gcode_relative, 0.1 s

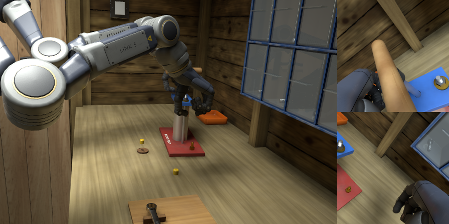R 619 -94 154, -3 3 -100, 97 25 -3, 10, tips 17 29 107, 17 65 108, 6 43 74, -10 40 66, -21 39 59. L 630 162 161, 1 0 -100, -98 -18 -1, 8, tips 17 -32 106, 17 -67 109, 6 -43 74, -10 -40 66, -22 -40 59. Base. Camera 428 -817 377, 17 95 -27, 99 -16 5

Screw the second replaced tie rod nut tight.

T1 G91 G1 X0.0 Y0.0 Z0.0 A0.0 B0.0 C0.0 S9.7
T2 G91 G1 X1.6 Y-4.4 Z0.0 A0.1 B0.1 C0.3 S6.1
T2 M100 (index) 0.7 1.4 0.4
T2 M100 (little) 1.1 0.3 0.0
